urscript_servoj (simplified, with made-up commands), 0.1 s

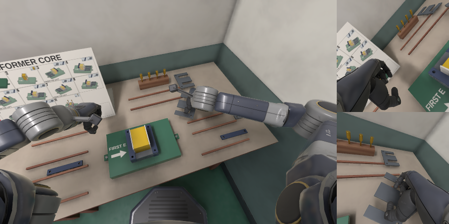R joints 37 72 -98 106 32 -77 98, 508 -88 65, 7 20 -98, 95 -31 0, 24, tips 17 20 107, 17 72 109, 6 45 63, -10 42 56, -22 42 51. L joints 89 86 -101 132 50 -60 54, 384 271 113, 0 0 -100, -100 0 0, 16, tips 17 -25 106, 17 -69 108, 7 -44 74, -10 -40 66, -22 -39 60. Torso joints 521. Base. Head 0 55. Camera 105 1 592, 57 0 -82, 0 -100 0
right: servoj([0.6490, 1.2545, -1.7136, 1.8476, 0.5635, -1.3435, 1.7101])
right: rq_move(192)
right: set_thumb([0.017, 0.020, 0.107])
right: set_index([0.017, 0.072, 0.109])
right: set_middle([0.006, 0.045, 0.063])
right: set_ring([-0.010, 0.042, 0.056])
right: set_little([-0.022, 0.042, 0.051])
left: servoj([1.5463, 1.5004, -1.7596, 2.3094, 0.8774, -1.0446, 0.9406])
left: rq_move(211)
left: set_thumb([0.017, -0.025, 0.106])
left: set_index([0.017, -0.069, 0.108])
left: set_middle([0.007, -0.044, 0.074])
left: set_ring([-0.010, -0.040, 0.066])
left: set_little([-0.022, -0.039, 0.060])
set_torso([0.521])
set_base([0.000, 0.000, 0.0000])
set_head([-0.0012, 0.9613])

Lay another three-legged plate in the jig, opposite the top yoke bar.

right: servoj([0.6391, 1.2581, -1.7384, 1.9486, 0.5728, -1.3280, 1.6645])
right: rq_move(232)
right: set_thumb([0.017, 0.034, 0.102])
right: set_index([0.020, 0.056, 0.102])
right: set_middle([0.007, 0.045, 0.063])
right: set_ring([-0.011, 0.043, 0.056])
right: set_little([-0.021, 0.041, 0.052])
left: servoj([1.5469, 1.5011, -1.7585, 2.3096, 0.8790, -1.0444, 0.9400])
left: rq_move(210)
left: set_ring([-0.010, -0.040, 0.065])
left: set_little([-0.021, -0.039, 0.059])
set_base([0.000, 0.000, -0.0002])
